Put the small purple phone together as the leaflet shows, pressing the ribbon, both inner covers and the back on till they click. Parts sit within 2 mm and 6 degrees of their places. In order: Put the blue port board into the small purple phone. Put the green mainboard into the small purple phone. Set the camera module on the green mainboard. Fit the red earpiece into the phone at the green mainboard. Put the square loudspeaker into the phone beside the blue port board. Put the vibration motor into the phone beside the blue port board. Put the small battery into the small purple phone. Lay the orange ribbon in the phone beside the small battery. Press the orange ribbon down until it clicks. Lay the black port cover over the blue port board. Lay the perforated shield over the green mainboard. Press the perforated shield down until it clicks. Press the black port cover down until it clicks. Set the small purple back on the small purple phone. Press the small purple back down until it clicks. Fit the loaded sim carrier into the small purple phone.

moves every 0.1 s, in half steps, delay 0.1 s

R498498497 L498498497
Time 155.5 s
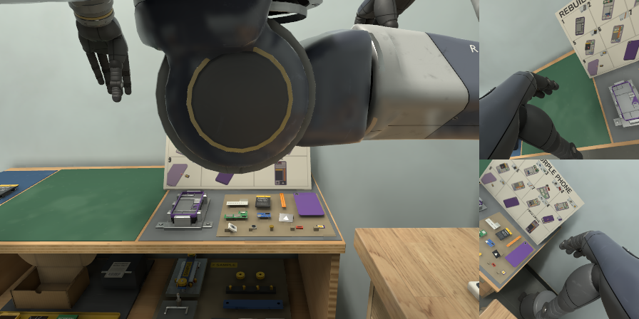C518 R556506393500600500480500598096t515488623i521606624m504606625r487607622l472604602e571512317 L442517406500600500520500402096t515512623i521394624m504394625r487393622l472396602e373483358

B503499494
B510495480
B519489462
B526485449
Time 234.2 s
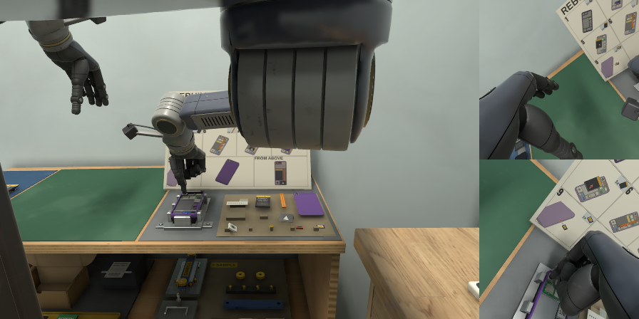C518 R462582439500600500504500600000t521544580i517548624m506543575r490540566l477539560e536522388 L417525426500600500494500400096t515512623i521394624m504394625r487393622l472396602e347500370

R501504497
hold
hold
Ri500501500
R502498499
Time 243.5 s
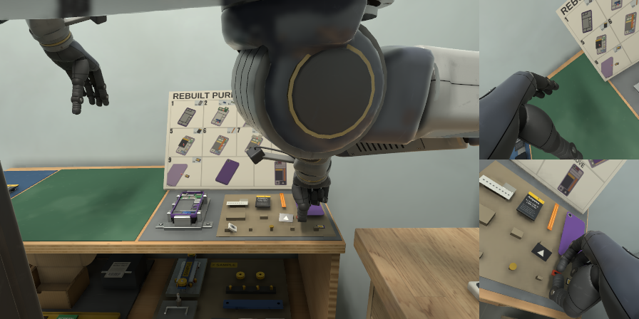C518 R530587404500600499520501598000t517536606i519555608m507545563r490543556l478542551e585517330 L417525426500600500494500400096t515512623i521394624m504394625r487393622l472396602e347500370

R476474511501500497500e495488537
R455470523499498496500e487492567
R437472532499498496500e473500590
R423484539499498496500e460506606
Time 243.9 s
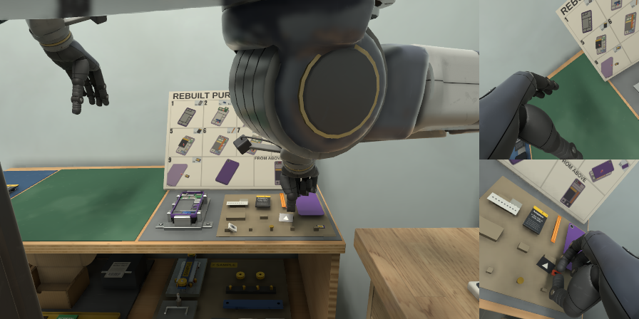C518 R523582408502600499519501598000t517536606i519555608m507545563r490543556l478542551e583516338 L417525426500600500494500400096t515512623i521394624m504394625r487393622l472396602e347500370

R416494544e447514607
R414498545501498497500e438516601
R414500545501498497500e430512594
R413500543501498497500e423510587
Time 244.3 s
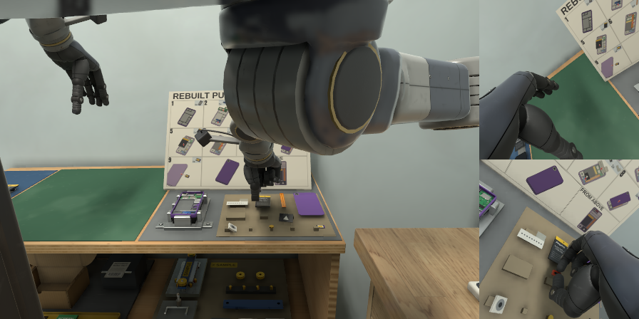C518 R504581419505600499517501598000t517536606i519555608m507545563r490543556l478542551e572518361 L417525426500600500494500400096t515512623i521394624m504394625r487393622l472396602e347499370

R413498543501498497500e422504578
R414498545501498497500
R414498545501498497500
R414500545501498497500e410506552
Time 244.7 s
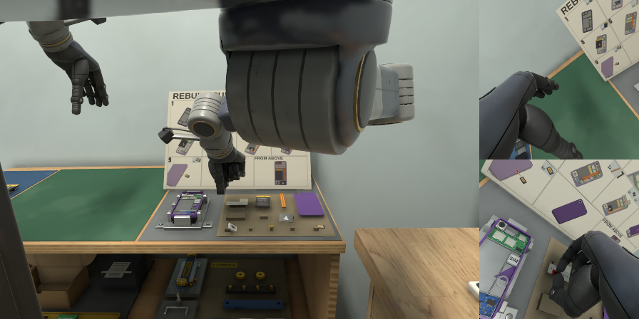C518 R485581429507600498516501599000t517536606i519555608m507545563r490543556l478542551e555519379 L417525426500600500494500400096t515512623i521394624m504394625r487393622l472396602e347500370

R419506541501498497500e412500544
R436512533502498496500
R455516523502496496500
R476514511
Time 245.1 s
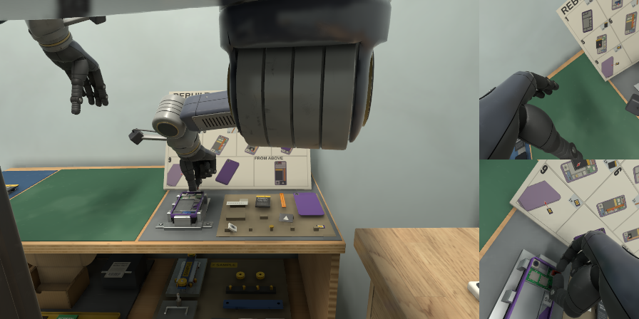C518 R469583438510599498515500599000t517536606i519555608m507545563r490543556l478542551e536520388 L417525426500600500494500400096t515512623i521394624m504394625r487393622l472396602e347500370

R492508503
R502504499
R502504499
R502506499
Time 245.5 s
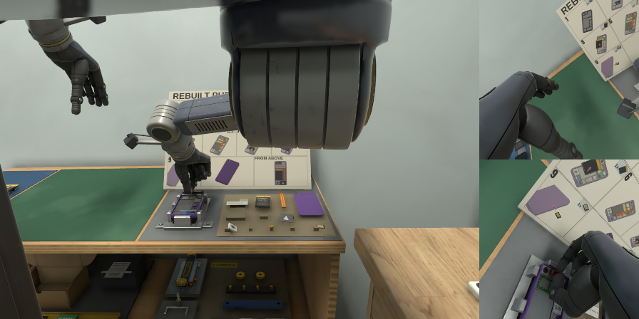C518 R467585439511599499514500599000t517536606i519555608m507545563r490543556l478542551e532522389 L417525426500600500494500400096t515512623i521394624m504394625r487393622l472396602e347500370

hold
R502502499
hold
R501500502
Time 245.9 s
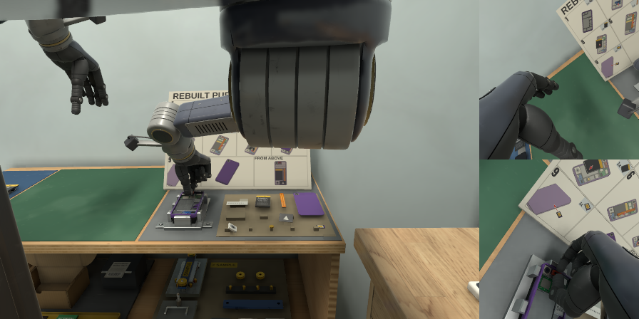C518 R467586439511599499514500599000t517536606i519555608m507545563r490543556l478542551e532522389 L417525426500600500494500400096t515512623i521394624m504394625r487393622l472396602e347500370

hold
R500500500507500496500
R501500497512498489500
R499500496516498487500
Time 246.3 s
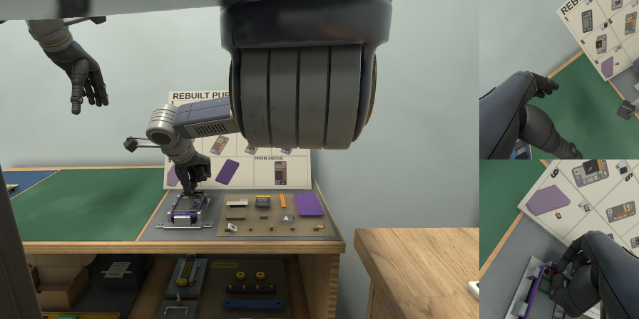C518 R467586440513599502514496599000t518536606i519555608m507545563r490543556l478542551e532522389 L417525426500600500494500400096t515512623i521394624m504394625r487393622l472396602e347500370

R499500496514498488500
R501500497507498493500
R501500497
R499500498
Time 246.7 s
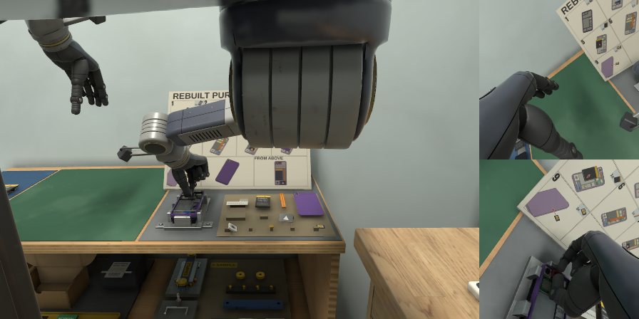C518 R467586440520597510511487599000t518536606i519555608m507545563r490543556l478542551e529522390 L417525426500600500494500400096t515512623i521394624m504394625r487393622l472396602e347500370

R499500498501500502500
R501500497501500509500e511498498
R502500499504500517500
R503500498504500521500
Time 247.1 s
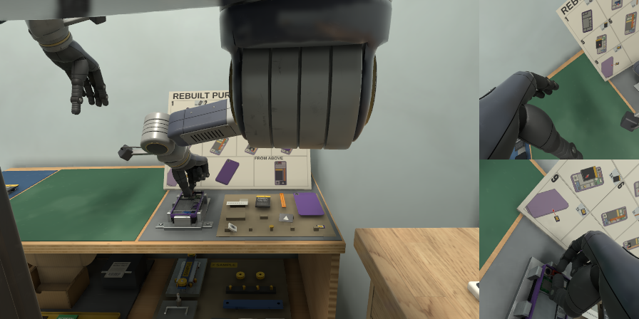C518 R466586440515598511512487598000t517536606i519555608m507545563r490543556l478542551e530522390 L417525426500600500494500400096t515512623i521394624m504394625r487393622l472396602e347500370

R503500498503500519500t500508496i501495498
R502500499502500511500
R501498497
hold
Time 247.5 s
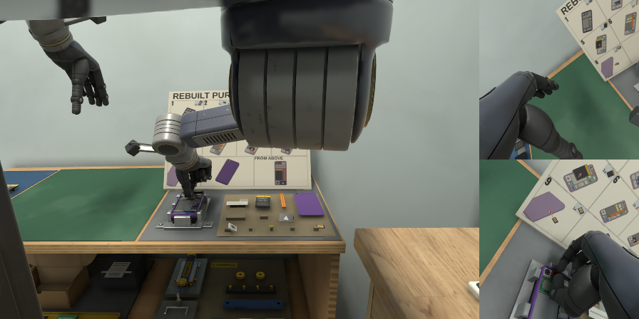C518 R466586440505599513513486598000t517536606i519555608m507545563r490543556l478542551e535524388 L417525426500600500494500400096t515512623i521394624m504394625r487393622l472396602e347500370

hold
R502500499
hold
hold
R504502499
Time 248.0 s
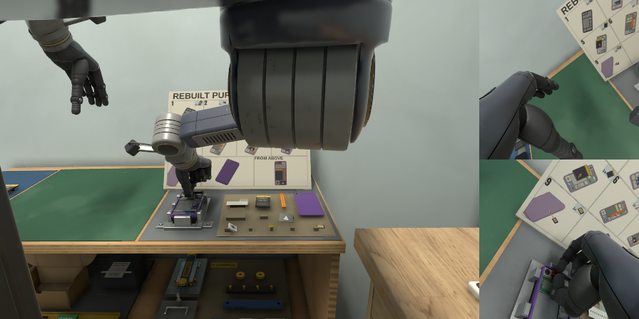C518 R466586440505599513513486598000t517537606i519555608m507545563r490543556l478542551e536524388 L417525426500600500494500400096t515512623i521394624m504394625r487393622l472396602e347500370

hold
hold
hold
Rt501503498i501497499
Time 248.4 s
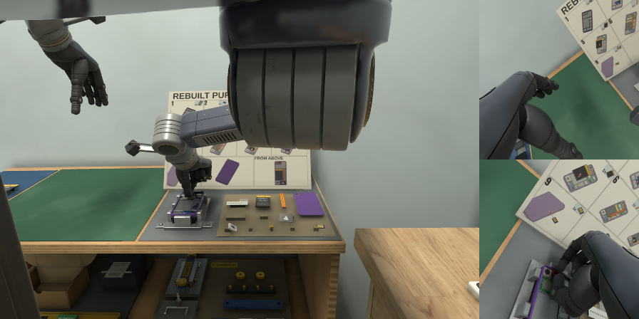C518 R466586440505599513513486598000t517537606i519555608m507545563r490543556l478542551e536524388 L417525426500600500494500400096t515512623i521394624m504394625r487393622l472396602e347500370

Rt500501500i500500501
Rt500498500i500502500
Rt499497500i499503500
Rt500498500
Rt500501500
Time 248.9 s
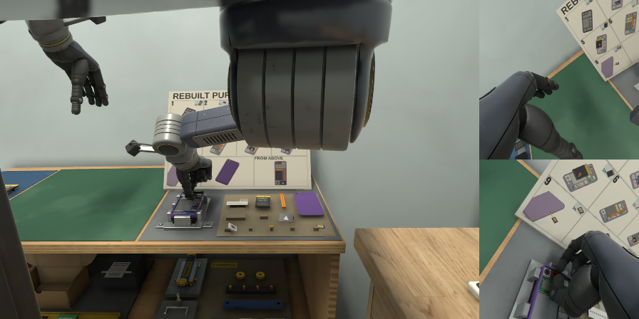C518 R466586440505599513513486598000t517535606i519556608m507545563r490543556l478542551e536524388 L417525426500600500494500400096t515512623i521394624m504394625r487393622l472396602e347500370

Rt500501500i500503500m500500501r500499501l500500501
hold
Rm500499503r500499502l500499501
Rt501500500i499500500m500499505r500497503l501497503
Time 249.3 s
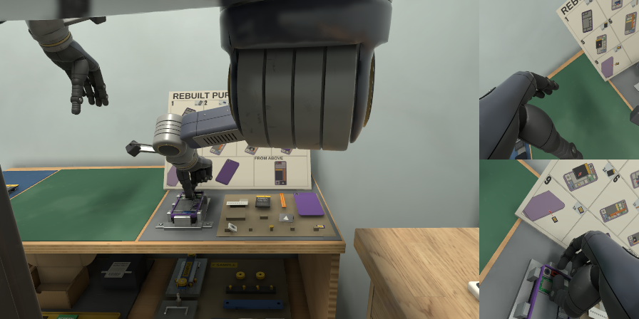C518 R467586440505599513513486598002t517535606i519560608m507545564r490543557l478542552e536524388 L417525426500600500494500400096t515512623i521394624m504394625r487393622l472396602e347500370

R501496497i500499500m500500506r500498506l500499503
R501492497i500499500m500500506l501498503
R503488498m500500502r500500504l501499505
R505482497m500500502r500501503
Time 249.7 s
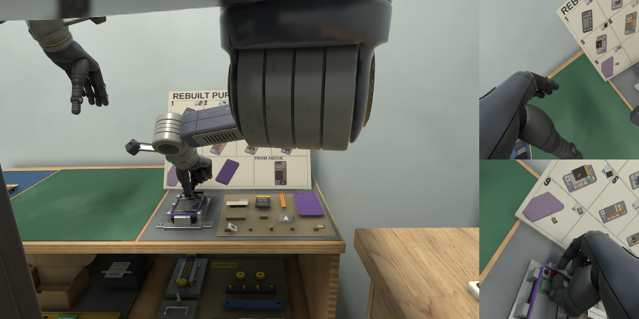C518 R466585440505599513513486598001t517535606i518559608m507544571r490540563l478539555e536524388 L417525426500600500494500400096t515512623i521394624m504394625r487393622l472396602e347500370

R515478490497498502500m500500502r500500502
R534476482492496503500r500500502e542480487
R555478471492496503500m500500502e563480475
R572486460491496504500e576488462
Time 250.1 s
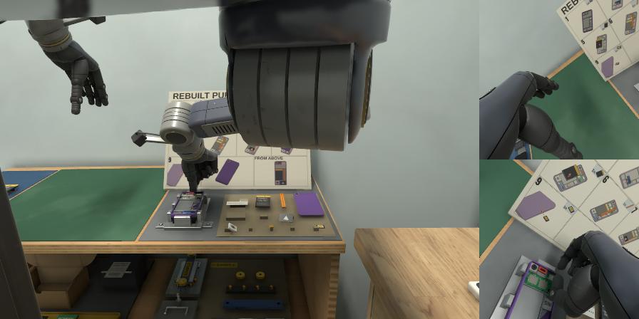C518 R471581437503599510512490599001t517535606i518559608m507544573r490540566l479539559e541521386 L417525426500600500494500400096t515512623i521394624m504394625r487393622l472396602e347500370

R572492460491496504500e577488456
R559494466489496502500
R542494477491496501500
R524496486494496502500
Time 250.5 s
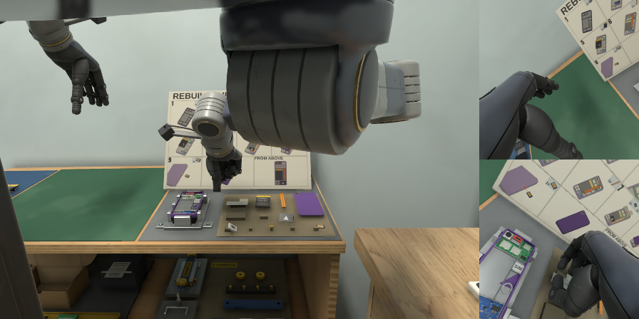C518 R486579429501600503509497600001t517535606i518559608m507544574r490540566l479539559e556518378 L417525426500600500494500400096t515512623i521394624m504394625r487393622l472396602e347500370

R512498492
hold
hold
R501500497
hold
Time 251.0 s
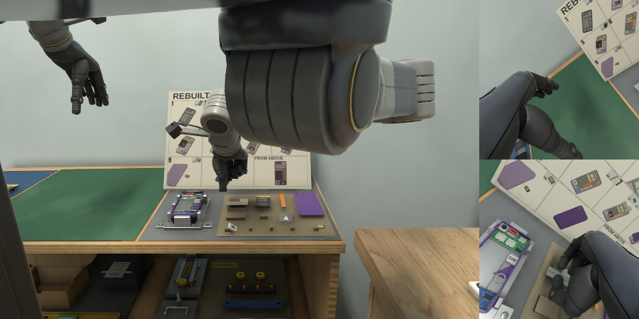C518 R488579428500600501507499600001t517535606i518559608m507544574r490540566l479539559e560518375 L417525426500600500494500400096t515512623i521394624m504394625r487393622l472396602e347500370

Rt504502501i499503502m500500502
Rt523512502i498520509m499500515r500499505l500500502
Rt540528495i498552508m497529546r498509534l500500514
Rt541543482i505571492m495582543r493551554l492522540
Rt522550470i509559480m499601513r493595531l482564537
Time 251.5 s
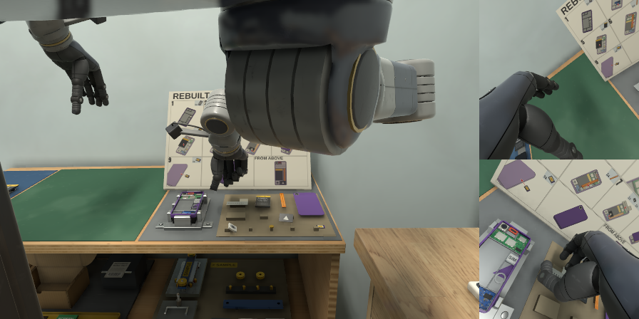C518 R488579428500600501508499600008t550552607i516596619m504556610r490542589l479538569e560518375 L417525426500600500494500400096t515512623i521394624m504394625r487393622l472396602e347500370

Rt498544470i508527485m501575485r495588500l478580509
Rt486528481i506509492l487559486
Rt488511493i501499502m501506495l498519489
Rt496495504i495478517m500479512r500494504l501504496
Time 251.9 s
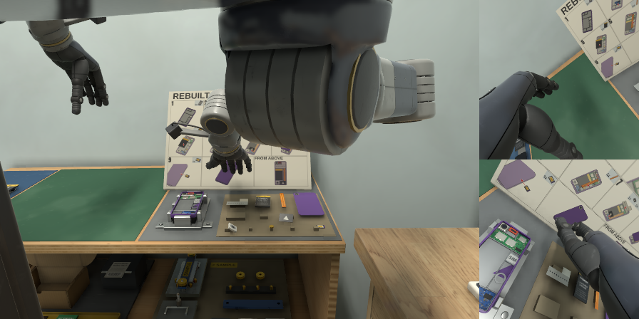C518 R488579428500600501508499600026t557603575i526639601m504648608r483637605l458618590e560518375 L417525426500600500494500400096t515512623i521394624m504394625r487393622l472396602e347500370

Rt497479511i491446528m499431515r502457516l502485509
Rt489464512i492422520m501404482r505415497l510444510
Rt476456503i497435507m502425454r506417460l517424481
Rt473462498i500464498m503467454r505451451l514442463
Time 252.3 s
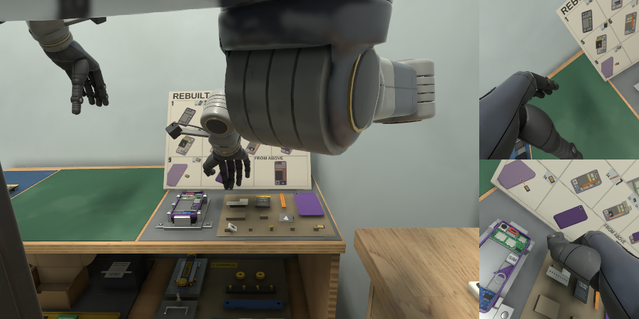C518 R488579428500600501508499600000t546577586i515574629m504560610r486568614l466578603e560518375 L417525426500600500494500400096t515512623i521394624m504394625r487393622l472396602e347500370

Rt481476495l510479462
Rt490488498
Rt496496498i500497499r500500494l501500494
R494498502t497498498i501494498r500500495
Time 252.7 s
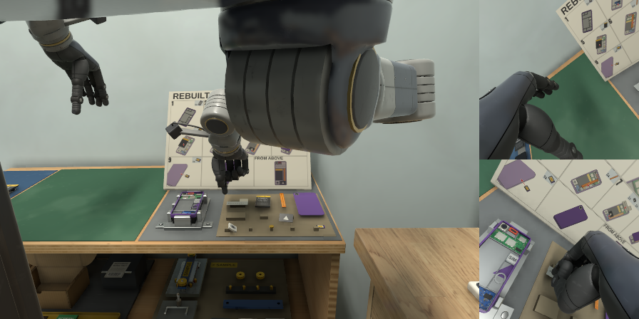C518 R488579428500600501508499600000t523546583i516553626m507544575r490540571l477539561e560518375 L417525426500600500494500400096t515512623i521394624m504394625r487393622l472396602e347500370

R483500507
R468502514
R454502521i500498500e453502534
R443500526i500500501e442500539
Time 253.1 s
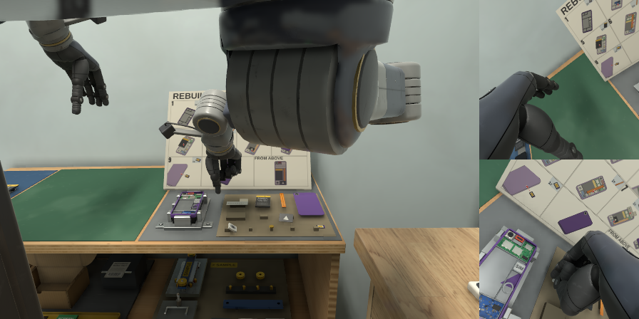C518 R483579431500600500508500600000t521544581i517548624m507544575r490540566l478538560e557519377 L417525426500600500494500400096t515512623i521394624m504394625r487393622l472396602e347500370

R438500529500500500500e441500537
R443504526
R454504521i500499500
R470504513i500500501
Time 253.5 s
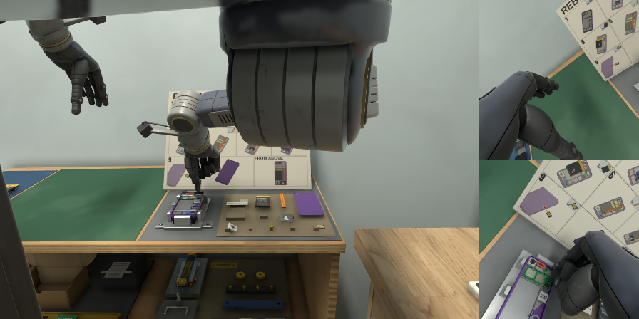C518 R470580437500600500508500600000t521544581i517548624m507544575r490540566l478538560e544519385 L417525426500600500494500400096t515512623i521394624m504394625r487393622l472396602e347500370

R487502506i500499500
R498504501i499500500
R501506497i500501500
R501506497
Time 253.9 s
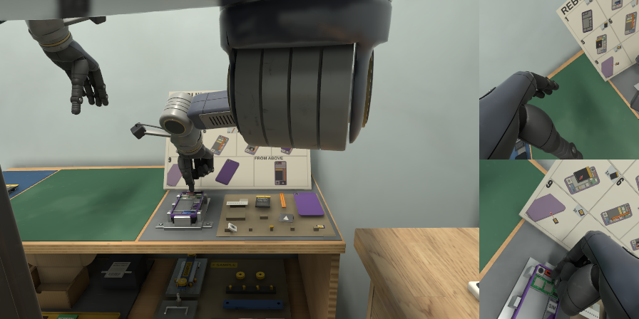C518 R467581439500600500508500600000t521544581i517548624m507544575r490540566l478538560e539520387 L417525426500600500494500400096t515512623i521394624m504394625r487393622l472396602e347500370

R502504499
R502502499
Ri500502501
R501500497
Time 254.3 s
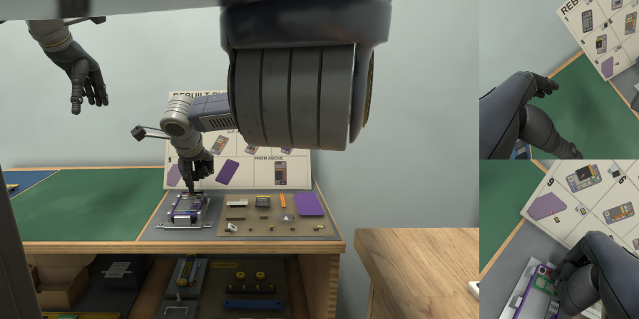C518 R467582439500600500508500600000t521544580i518546624m507544575r490540566l478538560e539521387 L417525426500600500494500400096t515512623i521394624m504394625r487393622l472396602e347500370

R499500498i499502501
hold
Ri499502501
R499502498
hold
Ri499503501
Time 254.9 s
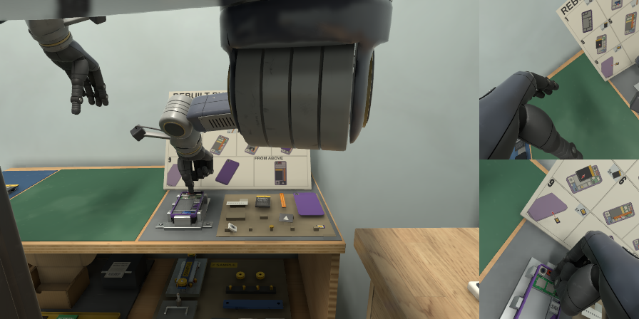C518 R466582439500600500508500600000t521544581i517547624m507544575r490540566l478538560e539521387 L417525426500600500494500400096t515512623i521394624m504394625r487393622l472396602e347500370

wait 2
R502504499i499503501
R502500499
R502496499i499504501
R503490498
R505482497i500501500
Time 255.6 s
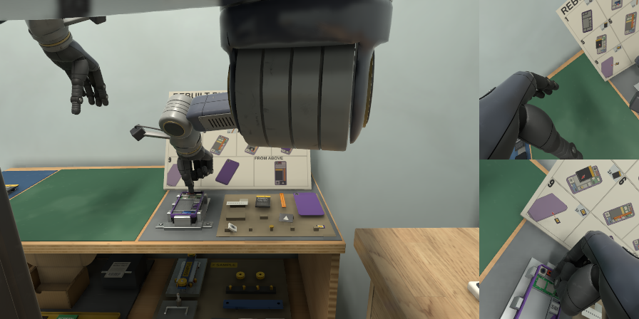C518 R466582439500600500508500600000t521544581i517549625m507544575r490540566l478538560e539521387 L417525426500600500494500400096t515512623i521394624m504394625r487393622l472396602e347500370

R515478490i500501500e512486497
R534480480e534484487
R555488471i500502501e551492476
R571498462i500502501e565496464
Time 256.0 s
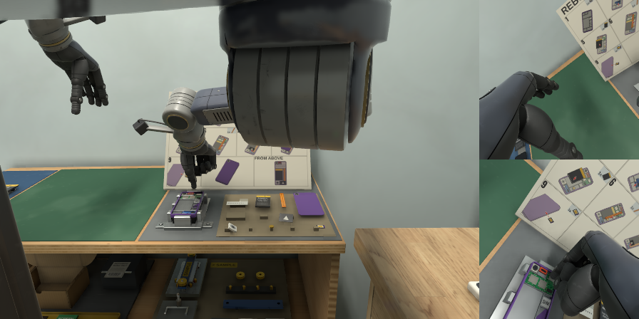C518 R470578437500600500508500600000t521544580i518546624m507544575r490540566l478538560e543518386 L417525426500600500494500400096t515512623i521394624m504394625r487393622l472396602e347500370

R571504462
R559504470
R541502478
R524502486
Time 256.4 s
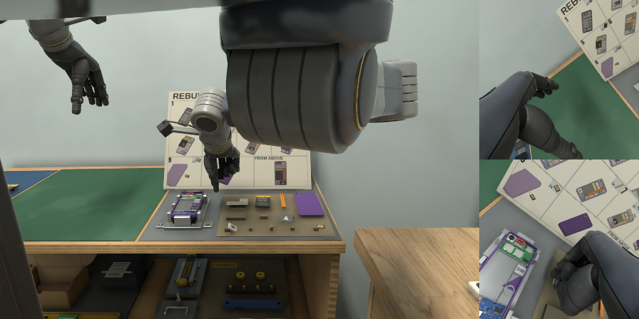C518 R484579430500600501508499600000t521544581i518548625m507544575r490540566l478538560e557518377 L417525426500600500494500400096t515512623i521394624m504394625r487393622l472396602e347500370

R512500492
R504500495
hold
hold
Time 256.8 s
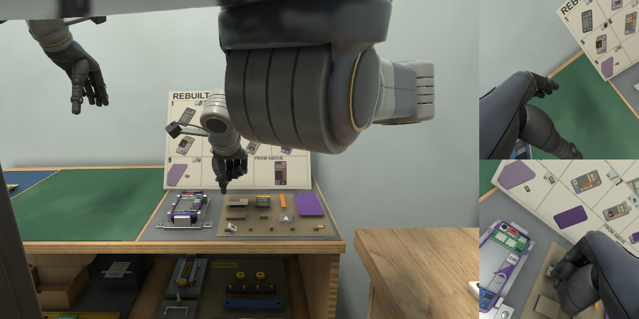C518 R488579428500600500508500600000t521544581i518548625m507544575r490540566l478538560e560518374 L417525426500600500494500400096t515512623i521394624m504394625r487393622l472396602e347500370

hold
R502498499
R502498496
R503500486
R506502472e507498493
R510504453500498500500e516498485
R512506439e522504478
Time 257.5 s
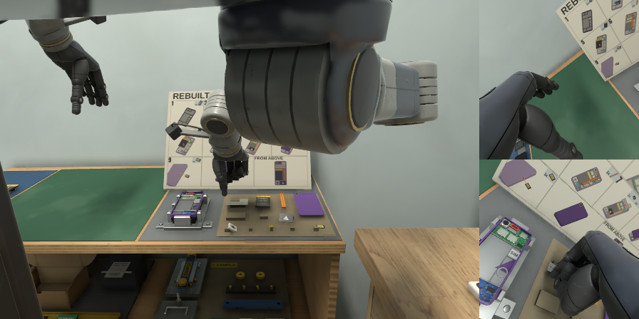C518 R488579425500600500508500600000t521544581i518548625m507544575r490540566l478538560e561518373 L417525426500600500494500400096t515512623i521394624m504394625r487393622l472396602e347500370

R512510432e525506476
R514510431500498500500e524506475
R512510439
R510508453
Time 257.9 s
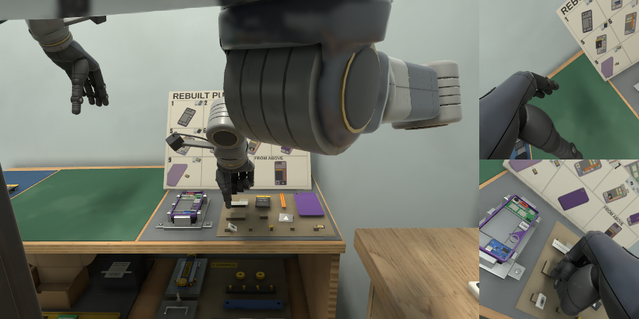C518 R491581411500600501506499600000t521544581i518548625m507544575r490540566l478538560e566519368 L417525426500600500494500400096t515512623i521394624m504394625r487393622l472396602e347500370

R505506471
R503504486
hold
R501500497
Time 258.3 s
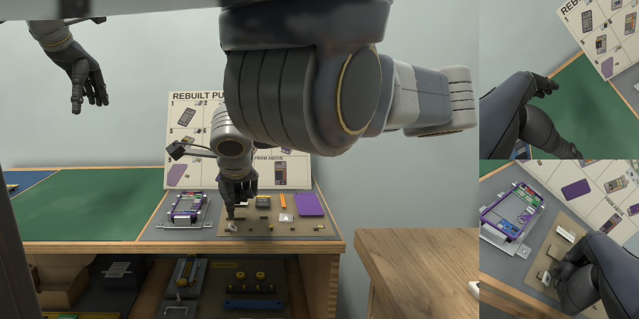C518 R493583404500600500506500600000t521544581i518548625m507544575r490540566l478538560e568521365 L417525426500600500494500400096t515512623i521394624m504394625r487393622l472396602e347500370

hold
R499498498500498500500
hold
hold
hold
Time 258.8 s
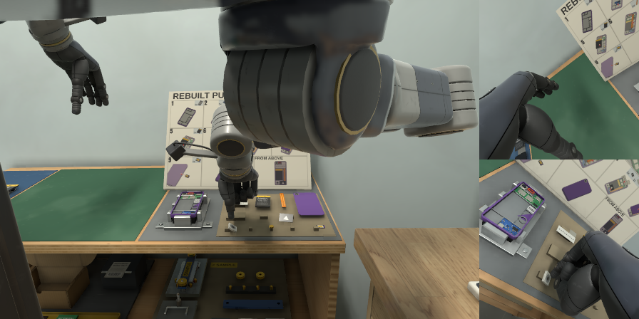C518 R493583404500600500505500600000t521544581i518548625m507544575r490540566l478538560e569521365 L417525426500600500494500400096t515512623i521394624m504394625r487393622l472396602e347500370

R501500497
R493506497
R481518496
R479520497
R486512497
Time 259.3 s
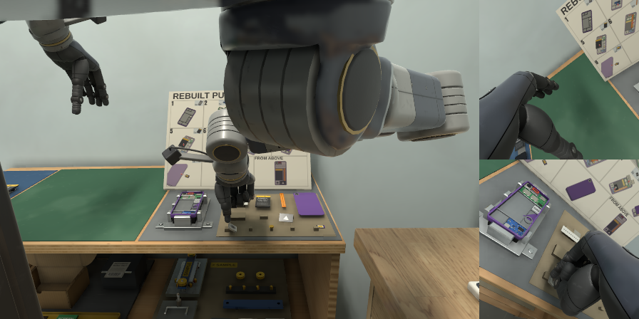C518 R490585404500600500505500600000t521544581i518548625m507544575r490540566l478538560e567523367 L417525426500600500494500400096t515512623i521394624m504394625r487393622l472396602e347500370

R492506498
R498508497e495502503
R503506498e500496500
R508502497
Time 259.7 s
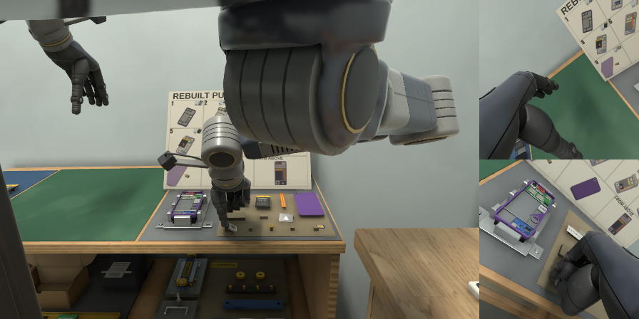C518 R489587404500600500505500600000t521544581i518548625m507544575r490540566l478538560e565525368 L417525426500600500494500400096t515512623i521394624m504394625r487393622l472396602e347500370

R511500498
R512500499
R512500499i499500500
R511500498
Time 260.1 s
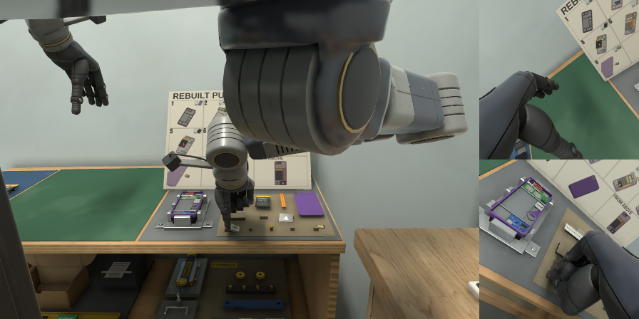C518 R491588404500600500505500600000t521544581i518548625m507544575r490540566l478538560e566524367 L417525426500600500494500400096t515512623i521394624m504394625r487393622l472396602e347500370

R511500498
R512502499
R509498499
R503490498
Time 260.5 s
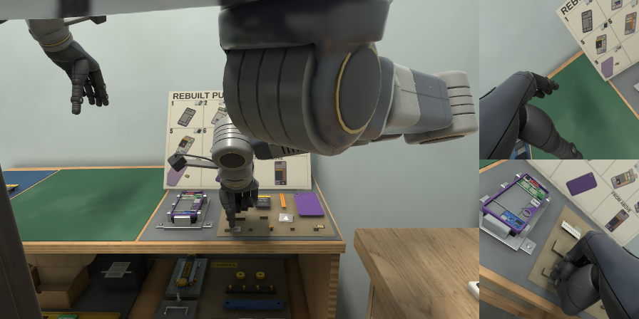C518 R493588404500600500505500600000t521544581i517548625m507544575r490540566l478538560e568523365 L417525426500600500494500400096t515512623i521394624m504394625r487393622l472396602e347500370

R505480497
R511470498
R513474498e513474491
R508488497e505484497
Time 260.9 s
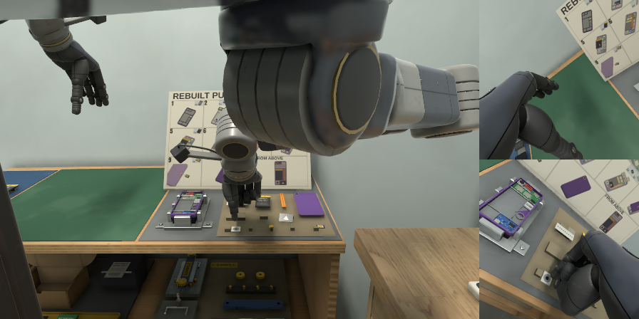C518 R495583404500600500505500600000t521544581i517548625m507544575r490540566l478538560e570521363 L417525426500600500494500400096t515512623i521394624m504394625r487393622l472396602e347500370

hold
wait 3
R499498498
hold
R499498498
